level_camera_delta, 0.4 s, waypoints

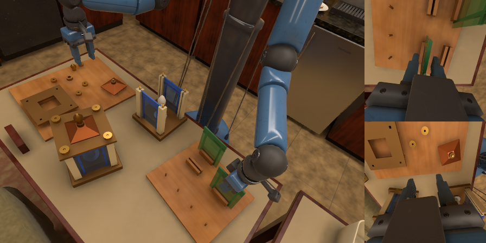R -291 543 707, 0 100 0, 66 0 75, 45. L 230 648 293, -13 98 17, 77 0 64, 28. Base. Camera 765, 10 77 63, 99 -13 0

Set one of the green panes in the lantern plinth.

R500500500 L501520500499501500500 B500500500
